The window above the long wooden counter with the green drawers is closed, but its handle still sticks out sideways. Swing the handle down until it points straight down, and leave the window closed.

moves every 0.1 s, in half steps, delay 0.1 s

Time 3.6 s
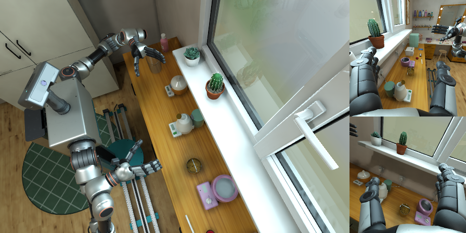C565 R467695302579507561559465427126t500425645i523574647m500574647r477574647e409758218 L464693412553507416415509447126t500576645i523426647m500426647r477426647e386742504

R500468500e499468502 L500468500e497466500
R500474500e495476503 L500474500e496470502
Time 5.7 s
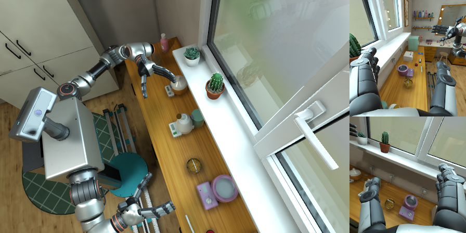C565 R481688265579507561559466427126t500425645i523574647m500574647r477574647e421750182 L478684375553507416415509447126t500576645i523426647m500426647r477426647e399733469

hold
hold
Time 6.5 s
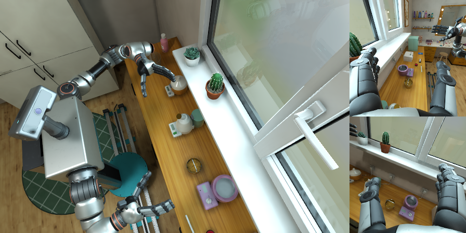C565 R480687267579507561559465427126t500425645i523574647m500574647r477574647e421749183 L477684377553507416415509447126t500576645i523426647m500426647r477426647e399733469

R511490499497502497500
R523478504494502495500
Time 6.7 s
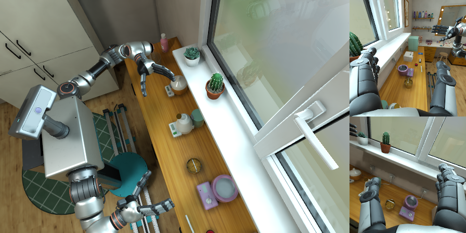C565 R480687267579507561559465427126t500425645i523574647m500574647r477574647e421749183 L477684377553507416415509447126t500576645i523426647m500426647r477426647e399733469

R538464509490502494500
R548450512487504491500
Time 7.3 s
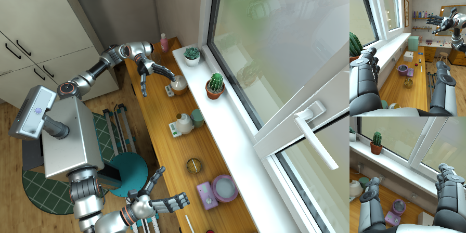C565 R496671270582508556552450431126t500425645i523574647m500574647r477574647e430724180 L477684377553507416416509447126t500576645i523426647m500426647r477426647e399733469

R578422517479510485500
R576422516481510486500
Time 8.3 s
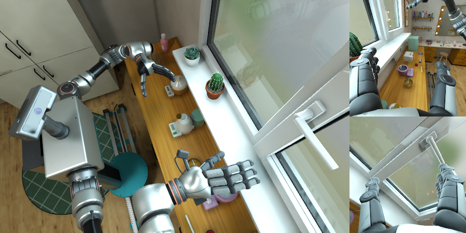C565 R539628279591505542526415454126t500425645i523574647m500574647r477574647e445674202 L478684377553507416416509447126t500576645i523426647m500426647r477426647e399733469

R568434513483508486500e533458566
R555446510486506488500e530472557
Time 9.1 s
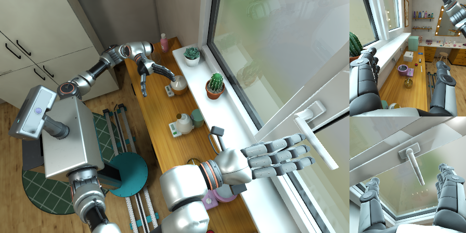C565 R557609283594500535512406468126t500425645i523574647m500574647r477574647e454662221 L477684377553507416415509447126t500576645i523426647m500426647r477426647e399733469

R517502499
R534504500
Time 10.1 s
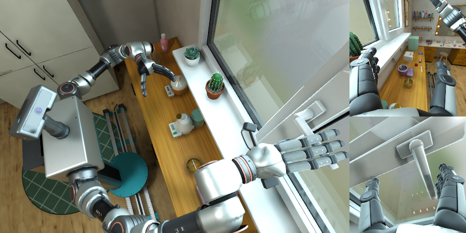C565 R577614286594500534512406468126t500425645i523574647m500574647r477574647e464664233 L478685377553507416415509447126t500576645i523426647m500426647r477426647e399733469

R514544512513500506500e509516489
R511546520526500512500r500488506
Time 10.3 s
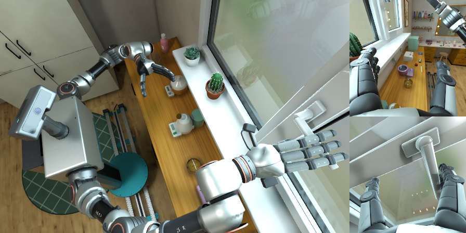C565 R577616287594499534511406468126t500425645i523574647m500576646r477584642e465665233 L477684377553507416415509447126t500576645i523426647m500426647r477426647e399733469

R512550526534500516500m500493503r500481509
R512554532538500520500m500488506r500474513
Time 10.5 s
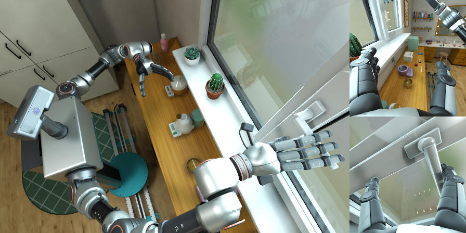C565 R576618288594498534513409461126t500425645i523575646m500584642r477593636e465666232 L476684377553507416416509447126t500576645i523426647m500426647r477426647e399733469

R510552535540496521500m500483508r500470515
R506550539539494523500i500496502m500480509r500466516
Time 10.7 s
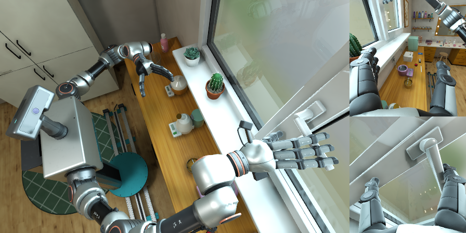C565 R575620291594499534517415450126t500424645i523577645m500586641r477595635e464665231 L476684377553507416415509447126t500576645i523426647m500426647r477426647e399734469

R502544544539494525500i500495502m500477510r500462517
R499542550539492525500i500494503m500475510r500458517
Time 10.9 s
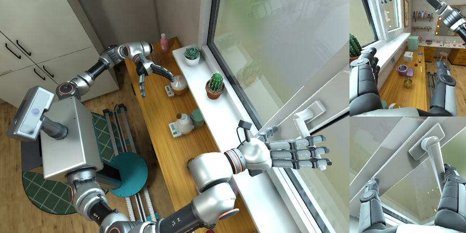C565 R573622293593500536523424440126t500424645i523578645m500586641r477594636e463665230 L476684376553507416415509447126t500576645i523426647m500426647r477426647e399734469

R498538554537490524500i500493503m500474510r500454516
R497534558537488524500m500473510r500452516e510512501
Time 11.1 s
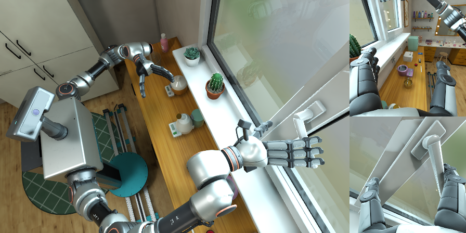C565 R572624295593502537530434431126t500424645i523577645m500584642r477591638e463664230 L476684376553507416415509447126t500576645i523426647m500426647r477426647e399734469

R495530564537488524500i500494502m500473509r500451514e513512503
R494526569539486523500i500494502m500473508r500451513
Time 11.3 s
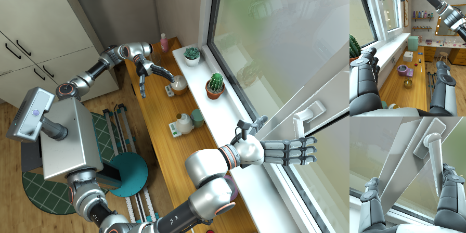C565 R570624298591504540536446424126t500424645i523575646m500580644r477585641e463665230 L476684375553507416415509447126t500576645i523426647m500426647r477426647e399733469

R493520573539486523500r500452511
R490516576537484521500m500476507r500453510
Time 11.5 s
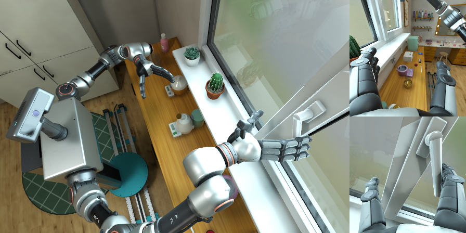C565 R568625301590504543541459419126t500424645i523573647m500576646r477580644e463665230 L477684375553507416415509447126t500576645i523426647m500426647r477426647e399733469

R487510576537482519500r500454508
R487504576537484519500i500498501
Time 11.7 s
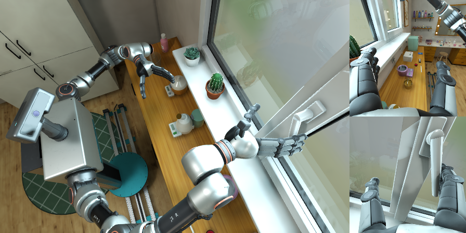C565 R566625304588504547546472416126t500424645i523572647m500573647r477576646e463665230 L477684375553507416415509447126t500576645i523426647m500426647r477426647e399733469

R487502576534484516500r500457507
R486500575529484512500i500499500m500481505r500459507
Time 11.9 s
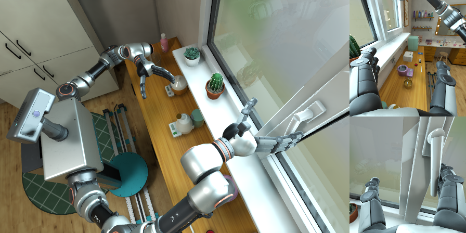C565 R565624306587502550549486414126t500424645i523571648m500571647r477573647e463665231 L477684374553508416415509447126t500576645i523426647m500426647r477426647e399733469

R487500570525486511500i500499500m500482505
R488500569519486509500i500501500m500483505r500461507
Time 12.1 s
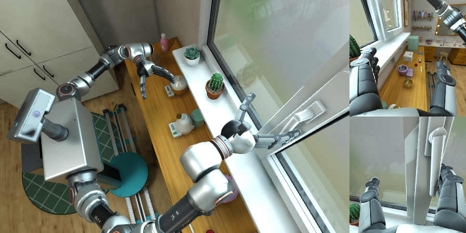C565 R563623309585500552552496415126t500424645i523572647m500571648r477571647e463665231 L477684374553508416415509447126t500576645i523426647m500426647r477426647e399733469

R488500569513488506500m500484505r500462507
R488500566509490505500r500463507
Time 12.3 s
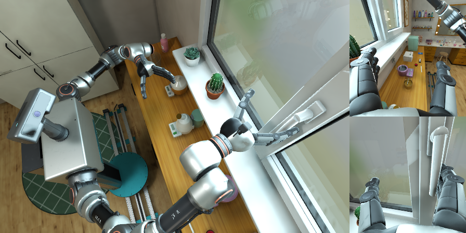C565 R563622310584499554554503416126t500424645i523572647m500571648r477571647e464665231 L478684374553508416415509447126t500576645i523426647m500426647r477426647e399733469

R488502566507490504500m500484505r500462507
Ri500499500
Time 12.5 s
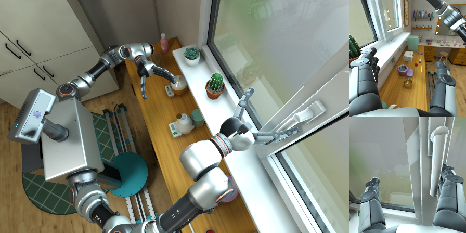C565 R563622311584498554554506416126t500424645i523574647m500573647r477573647e463665231 L478684374553508416415509447126t500576645i523426647m500426647r477426647e399733469

Rm500483505
Rr500461508
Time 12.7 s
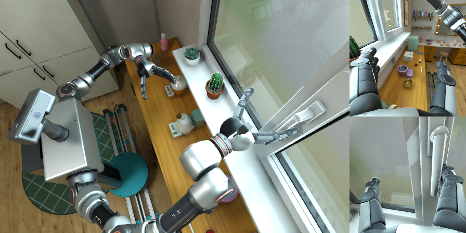C565 R563622311584498555555506416126t500424645i523574647m500573647r477574646e464665231 L478684374553508416415509447126t500576645i523426647m500426647r477426647e399733469

R492504559m500483505
R503504534
R517504504m500483505e522534493
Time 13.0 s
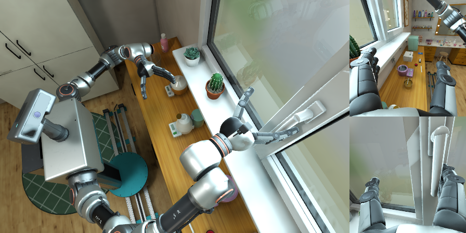C565 R563622311584498555555506417126t500424645i523574646m500574647r477574646e464665231 L478684374553508416415509447126t500576645i523426647m500426647r477426647e399733469

R528504477r500463506e523542488
R529502457i500501500m500494502r500472504e516536485
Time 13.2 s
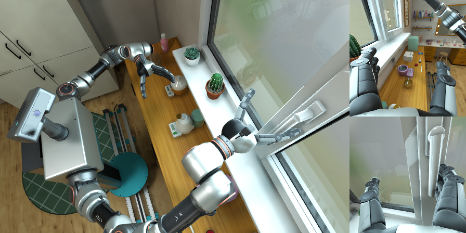C565 R564622309583498556556506417123t500424645i523573647m500565650r477565650e465668230 L477684376553507416416509447126t500576645i523426647m500426647r477426647e399733469

R509502453m500508498r500485501e502524476
R478500455m500514496r500506500e489514461
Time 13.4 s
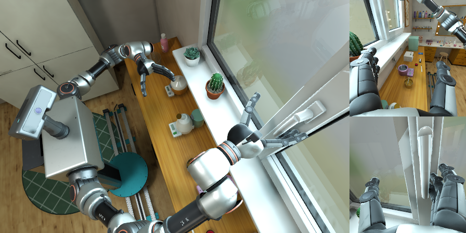C565 R568622305582499557557507418116t500424645i523574647m500558651r477543654e467671229 L477685378554507416416509447126t500576645i523426647m500426647r477426647e398733469

R442498458m500513495r500528495e469508444
R415498461m500508497r500529495e454504431
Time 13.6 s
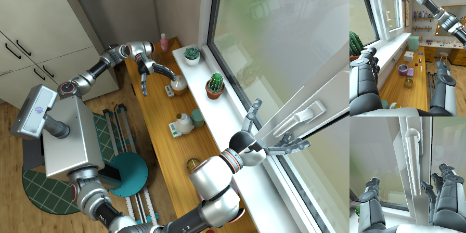C565 R566623301582498558558508419123t500424645i523575647m500565650r477541654e466673225 L478685378553507416416509447126t500576645i523426647m500426647r477426647e399733469

R401498465m500504498r500524493e446508427
R398500468e447512433
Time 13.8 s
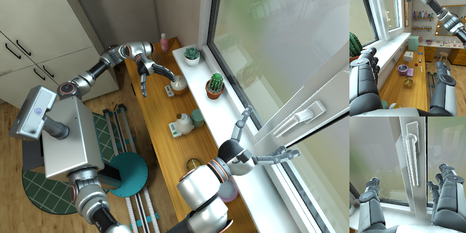C565 R557622295582497557557508419126t500424645i523575647m500572647r477561651e460673217 L477684377553507416415509447126t500576645i523426647m500426647r477426647e399733469

R405502469e450514441
R417502468r500503499e460516452
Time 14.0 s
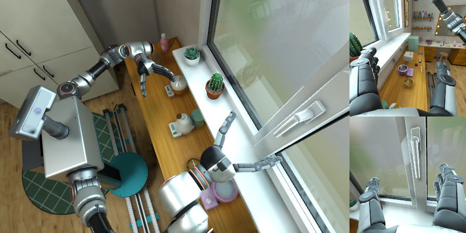C565 R545622292582497557557508418126t500425645i523575647m500573647r477571648e454675209 L477684377553507416415509447126t500576645i523426647m500426647r477426647e399734469

R437500475e472514468
R461500485e484510481
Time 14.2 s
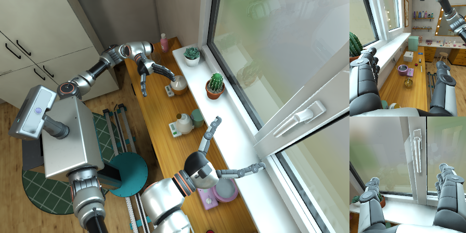C565 R536622288582497557557508418126t500424645i523575647m500573646r477573647e449677203 L477684377553507416415509447126t500576645i523426647m500426647r477426647e399733469

R483500496
R496500502
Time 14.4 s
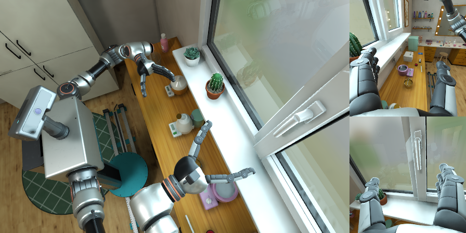C565 R531622286582497557557508419126t500424645i523575647m500574646r477574646e447678201 L477684377553507416415509447126t500576645i523426647m500426647r477426647e399733469

hold
hold
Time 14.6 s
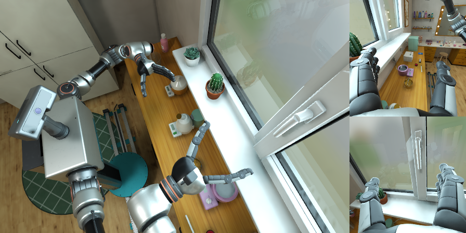C565 R530622286582498558558508419126t500424645i523575647m500574646r477574647e447678200 L477684377553507416415509447126t500576645i523426647m500426647r477426647e399733469

hold
hold
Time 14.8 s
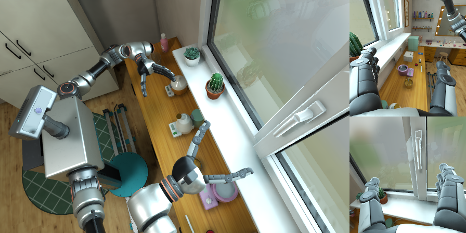C565 R531622286582498558558508419126t500424645i523575647m500574646r477574647e447678201 L478684377553507416415509447126t500576645i523426647m500426647r477426647e399733469

hold
hold
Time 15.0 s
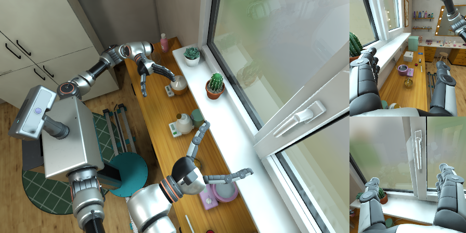C565 R530622286582498558558508419126t500424645i523575647m500574646r477574647e447678201 L477684377553507416415509447126t500576645i523426647m500426647r477426647e399733469

hold
hold
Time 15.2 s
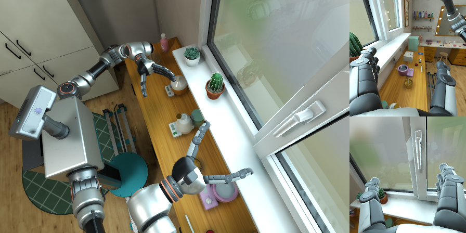C565 R531622286582498558558508419126t500424645i523575647m500574646r477574647e447678201 L478684377553507416415509447126t500576645i523426647m500426647r477426647e399733469

hold
hold
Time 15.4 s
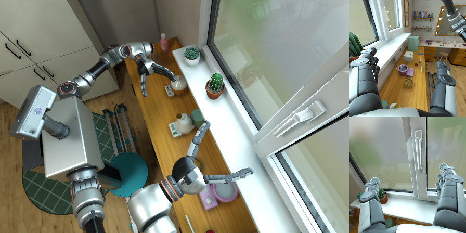C565 R530622286582498558558508419126t500424645i523575647m500574646r477574647e447678201 L477684377553507416415509447126t500576645i523426647m500426647r477426647e399733469

hold
hold
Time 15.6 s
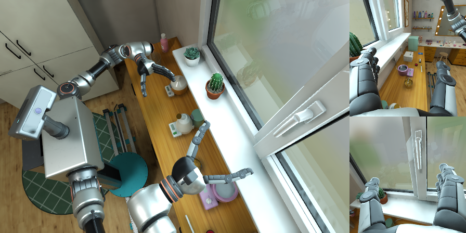C565 R530622286582498558558508419126t500424645i523575647m500574646r477574647e447678201 L477684377553507416415509447126t500576645i523426647m500426647r477426647e399733469

hold
hold
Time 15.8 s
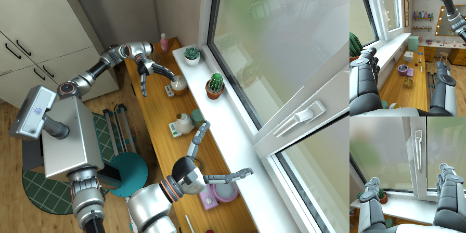C565 R531622286582498558558508419126t500424645i523575647m500574646r477574647e447678201 L477684377553507416415509447126t500576645i523426647m500426647r477426647e399733469

done
